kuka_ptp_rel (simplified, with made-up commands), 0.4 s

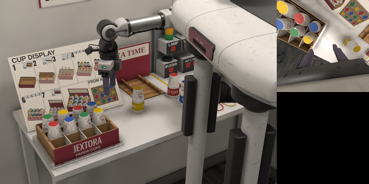R joints 13 107 -87 110 -74 86 35, 577 318 184, 1 1 -100, 88 -47 0, 64. Torso joints 632. Base. Camera -751 534 869, 86 -21 -47, -25 -97 -1

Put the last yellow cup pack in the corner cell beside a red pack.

PTP_REL {A1 11.17, A2 -1.75, A3 0.11, A4 0.36, A5 -1.57, A6 0.39, A7 -10.98}
